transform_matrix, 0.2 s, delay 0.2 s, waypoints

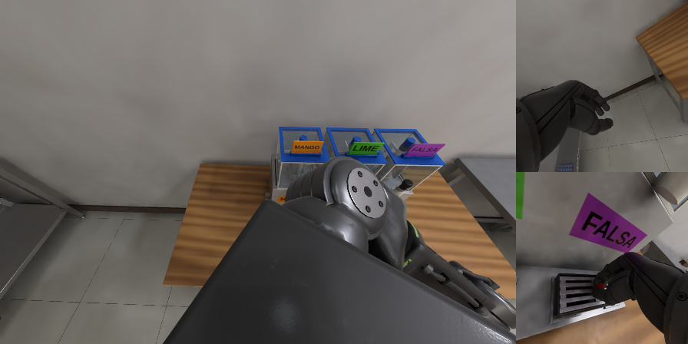R -172 -591 42, 9 -13 -99, -13 -98 12, 5, tips 13 30 104, 20 46 106, 5 49 105, -9 36 47, -18 36 42. L 522 247 315, 0 0 -100, -76 64 0, 13, tips 13 -27 104, 20 -52 105, 5 -52 105, -8 -34 55, -18 -32 50. Base. Head -57 52. Camera 90 -64 770, 34 -52 -78, -84 -54 0
right matrix: 0.988 -0.128 0.086 -0.172 -0.116 -0.984 -0.134 -0.591 0.102 0.123 -0.987 0.042; gripper: 0.005; thumb: 0.013 0.030 0.104; index: 0.020 0.046 0.106; middle: 0.005 0.049 0.105; ring: -0.009 0.036 0.047; little: -0.018 0.036 0.042
left matrix: -0.645 -0.765 -0.002 0.522 -0.765 0.645 0.002 0.247 0.000 0.003 -1.000 0.315; gripper: 0.013; thumb: 0.013 -0.027 0.104; index: 0.020 -0.052 0.105; middle: 0.005 -0.052 0.105; ring: -0.008 -0.034 0.055; little: -0.018 -0.032 0.050
base: 0.000 0.000 0.000
head: -1.000 0.902

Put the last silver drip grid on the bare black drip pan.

right matrix: 0.989 -0.127 0.075 -0.172 -0.118 -0.986 -0.117 -0.594 0.089 0.107 -0.990 0.041; gripper: 0.000; thumb: 0.014 0.043 0.100; index: 0.018 0.040 0.102; middle: 0.005 0.040 0.100; ring: -0.009 0.035 0.047
left matrix: -0.647 -0.762 0.003 0.522 -0.762 0.647 -0.001 0.248 -0.001 -0.003 -1.000 0.315; gripper: 0.012; thumb: 0.013 -0.027 0.105; index: 0.020 -0.051 0.105; middle: 0.005 -0.051 0.105; ring: -0.009 -0.034 0.055
head: -0.993 0.902
